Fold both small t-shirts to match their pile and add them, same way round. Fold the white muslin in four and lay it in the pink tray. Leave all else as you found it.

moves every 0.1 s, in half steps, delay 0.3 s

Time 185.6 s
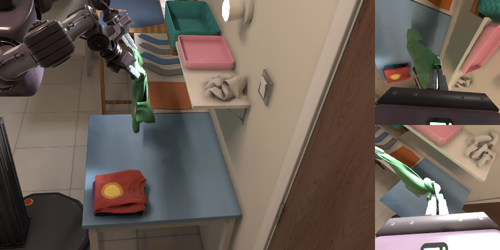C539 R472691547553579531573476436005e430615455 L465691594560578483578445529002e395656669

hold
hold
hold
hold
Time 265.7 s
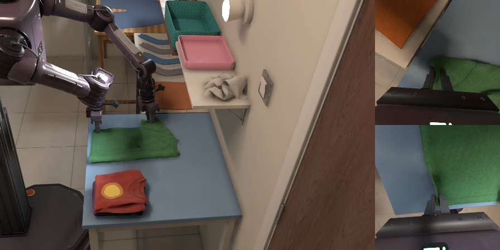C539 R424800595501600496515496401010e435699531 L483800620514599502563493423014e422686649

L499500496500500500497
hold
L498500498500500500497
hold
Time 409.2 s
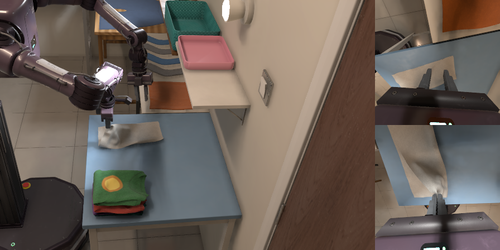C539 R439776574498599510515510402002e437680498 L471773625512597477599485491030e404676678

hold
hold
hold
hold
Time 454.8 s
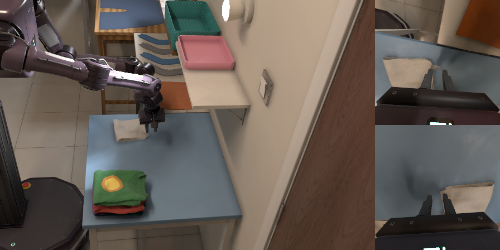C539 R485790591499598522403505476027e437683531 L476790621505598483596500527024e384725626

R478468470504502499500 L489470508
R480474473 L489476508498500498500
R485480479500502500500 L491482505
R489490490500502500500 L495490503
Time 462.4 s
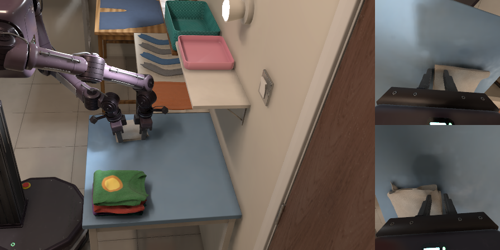C539 R475799590493600503530505405030e429688549 L451798582515598510470495595029e367731622

hold
hold
R494500499500500500495 L497502504500500500495
hold
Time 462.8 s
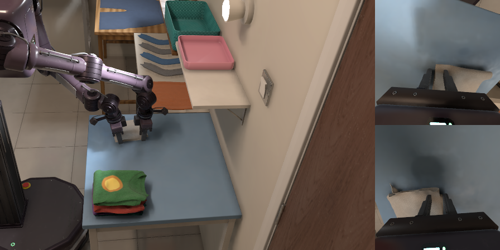C539 R475800590493600503530505405030e428689550 L451799582515598510470495595029e367731622

R494498501500500500494 L497500506500500500494
R493500503500500500494 L497500508
R493500503500500500494 L495502507500500500494
R491500505 L495502507
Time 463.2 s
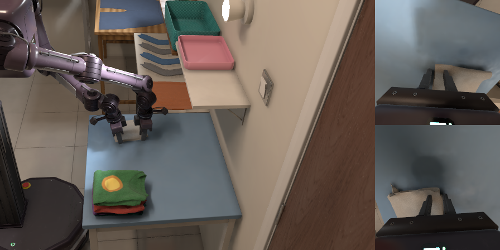C539 R475800591493600504530505405024e428689551 L451799582515598510470495595023e367731622

R491500505500500500494 L495500507500500500494
R491500507 L494502509
R491500505500500500496 L497502508500500500497
R491500503 L497502506
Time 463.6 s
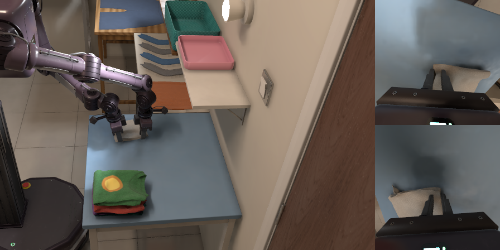C539 R475800592493600504530505405013e426690552 L450799584515598510470495595011e366731623

R494500499500500500497 L497502504500500500497
hold
L498502502500500500497
hold
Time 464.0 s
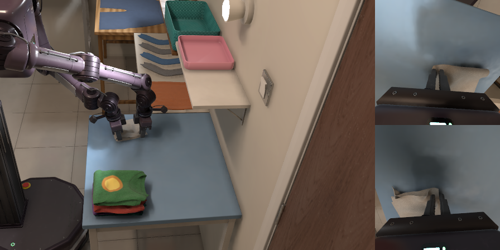C539 R474800593493600504530506405010e426690553 L450799585516598510470495595002e366732624

R494502497498500500497
L498502502500500500504
R494502499500500500497
hold
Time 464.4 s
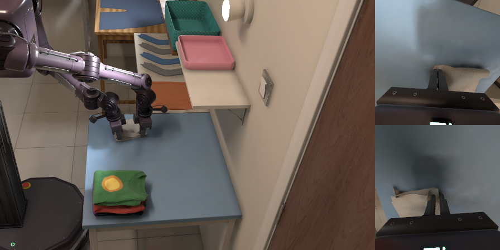C539 R474800593493600503530505405009e425690554 L450799585516598510470495595002e366732624

hold
R494500497 L496496501
R494494499 L496490501502498500500
R494486501502498500500 L497482504
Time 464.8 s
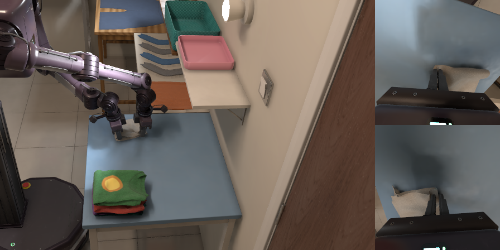C539 R474799593493600503530505405007e425690554 L450799585516598510470495595002e366732624

R493476503504496501500 L497476506504498499500
R496472501504498501497 L497472508506498499500
R495468503506500501500 L497470508506500501500
R495468507506502501500 L494470509504502503500
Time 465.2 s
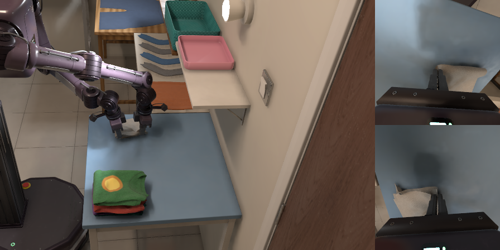C539 R474796594492600504532507405003e429687550 L450796586516598512469494595002e367732626

R494468509506502501504 L494472509504502503500
R493472509 L494472511506500501500
R494474509504502501500 L494474513506500501500
R495478507504502501500 L494480511504502503500
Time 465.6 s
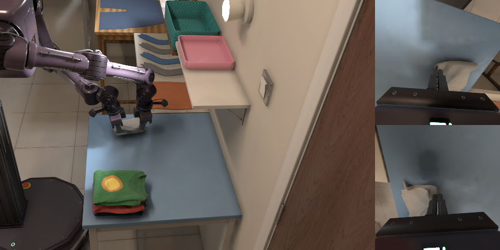C539 R473790596492599508531511406002e434681544 L449790588515598515470490595002e369731631

R495484503504500501500 L497486506
R496492501 L496492501502500500500
hold
L498498500
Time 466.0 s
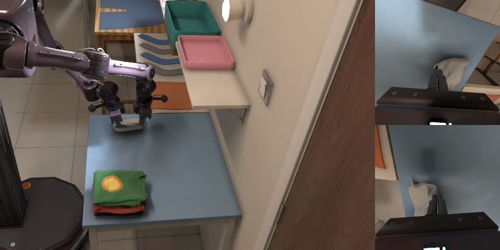C539 R473786598491599511530513406002e436678541 L449786590514597518470487595002e371730634

hold
hold
hold
hold
hold
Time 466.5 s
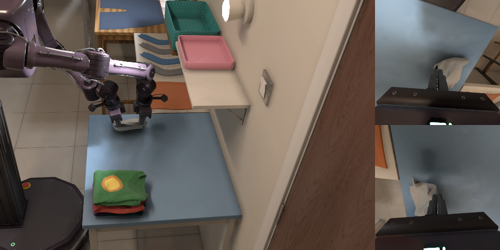C539 R473786598491599511530514406002e436678541 L449785591515597518470487595002e371730635

Le493502503
hold
hold
Le494502501
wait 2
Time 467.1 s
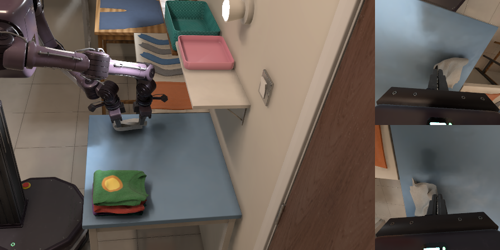C539 R473786598491599511530514406002e436678541 L448785591515597518470487595002e370730636

hold
hold
R500484500502504500500 L499486506502504498500
R502468502502510500500 L500468512502510498500e495500503
R505448505502516498500 L501450518503516496500e487502504
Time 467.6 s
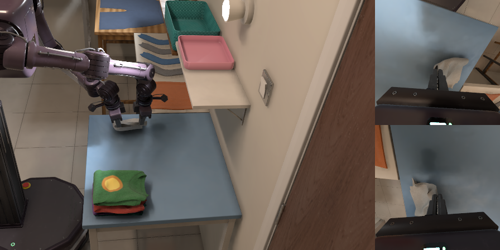C539 R473786598491599511530514406002e436678541 L449785591515597518470487595002e369731636

R507436507503520496500 L500434528503520494500e485504506
R507436507503520496500 L501436531505522493500e487502508
R505444507504522499500 L502446525505524495500e491500509
R506458503504524499500 L504458523505524495500e493500509
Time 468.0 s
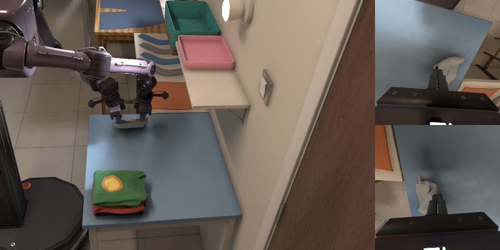C539 R474777599493599514522515404002e439673535 L449777594519596519478486597002e367731639

R504472501504522499500 L507472519505522495500
R500484498506522499500 L507484519507522497500
R498488498506524499500 L507488519506524499500
R499490496504524499500 L505490517506524499500
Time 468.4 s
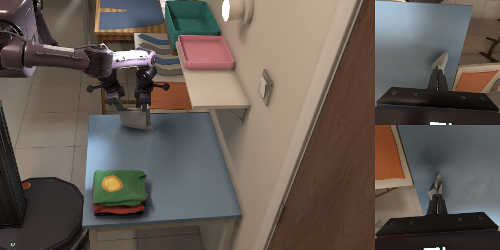C539 R476767600497598517505517402002e441669530 L450767599527595518495483598002e364731641

R501490496504524499500 L505490517507524497500
R501492494506522499500 L507492517505524497500
R501494494506522499500 L507494517504524499500
R501494494506524499500 L505494517506522499500
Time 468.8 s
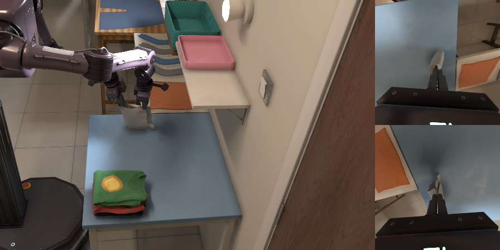C539 R476764600501598521488521403002e442670524 L452765603531594517512479597002e363731643

R499494494506524499500 L506494515507522497500
R499496494506524499500 L508494515505524497500
R501496492504524499500 L508494515504524499500
R501494492504522499500 L508496515506524499500
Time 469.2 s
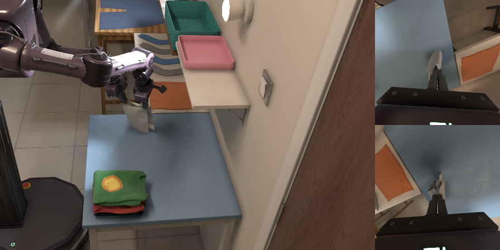C539 R477763599506597525471526408002e442672518 L454763607535592515529474592002e361731645

R501494494507522497500 L508496513506524499500
R501496494507524497500 L510494514506522499500
R501494494504524499500 L508494511504522499500
R503492494504524499500 L508492511505524497500
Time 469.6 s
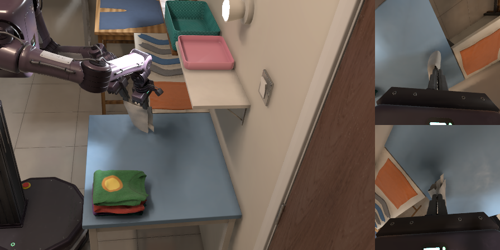C539 R478762598512596527456529415002e441673513 L456762611539591511545470584002e360731646

R501492494504524499500 L510492512505524497500
R499490496506524499500 L510490512506524499500
R500488498507524497500 L511488510506522499500
R500486498505522495500 L513486510507522495500
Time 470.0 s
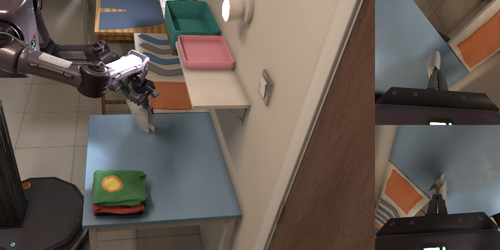C539 R478761597518594528441533426002e440675510 L459761613542590507559467574002e360731646

R498484498505522493500 L515484510507522493500
R496480499506522491500 L515480510505520493500
R496476499504522490500 L517474511506520491500
R496472499504522490500 L517470511506522491500
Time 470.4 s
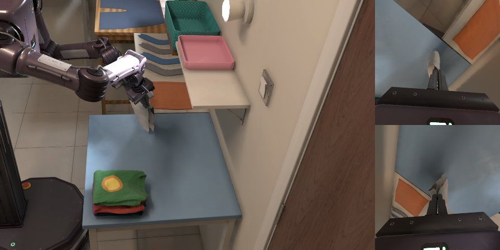C539 R478759596525592528430538439002e440676507 L462759616545589504570462561002e361731646

R498468502506522491500 L517468511506522491500
R498466500506520491500 L517466509506520491500
R496464499504520490500 L517462509507520491500e526494502
R496460499504522490500 L517460509507522491500
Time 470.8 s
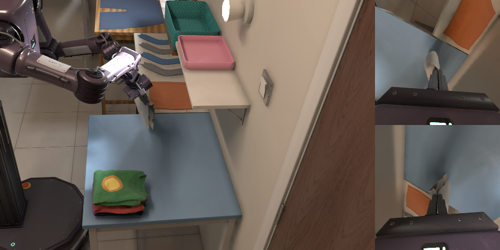C539 R478753596537589526424545453002e440676506 L466753618551586500576455547002e363730647

R498458500506522491500 L515458508506522491500
R498456500506522491500 L513456508506520491500
R498456500504522490500e507484521 L511456508507520491500
R498456498504520490500 L509456506505518493500
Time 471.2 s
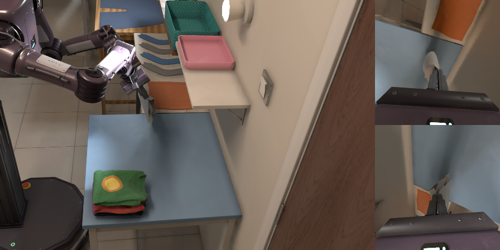C539 R478745597547585523421552467002e440675506 L470745620557582495579448532002e368729646

R496458497501516492500 L510454504505514493500e544470556
R498456498501510492500e506474515 L508452501503510492500e545436637
R500450502501504492500e507456509 L503452509503504494500e542428630
R500444502501502492500e507442509 L503448509501502494500e536432591
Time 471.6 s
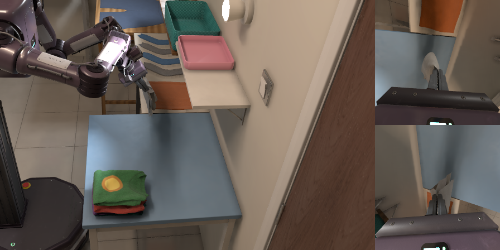C539 R478736597556581518421558482002e441672510 L473736621561579489579441519002e375726648

R499442496501504492500e505430509 L504442503501502492500e535430574
R499438494501504492500e500424510 L504436501503502492500e536424568
R501434496499502492500e496422510 L504434501503500492500e537418559
R503432496499502492500e491420509 L504430501501500492500e532416552
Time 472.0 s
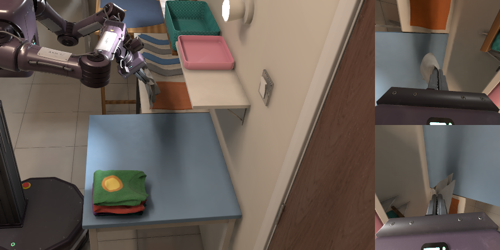C539 R478725597561577517424563485002e443659512 L475725623565575489576437515002e383711671

R505430497501502492500e487418508 L504428501501502492500e527416545
R502426498501502492500e481418507 L502426502503502492500e525412536
R503422496501502492500e475418506 L502422500503500492500e522412530
R503422496501504492500e471420505 L500422500501500492500e516414525
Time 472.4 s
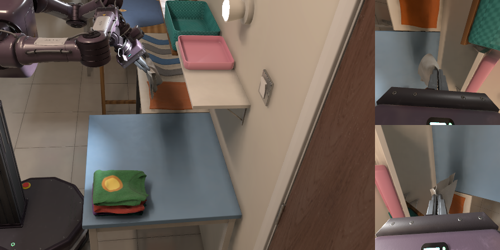C539 R479711597566573517428568487002e441641514 L476711623569571489572432513002e389693682

R503422496501504492500e465424507 L500422498501500492500e511418518
R503436496499502494500e467436505 L500434498501500494500e510434512
R503452496499500496500e471450504 L500452498501500496500e507452507
R502474498500500498500e484472501 L500474498e504474503
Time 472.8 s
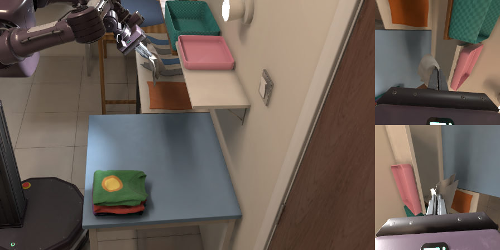C539 R480694597571569516432572489002e434623516 L477694623573567490568427511002e393675688

R500490498
hold
L498500500
hold
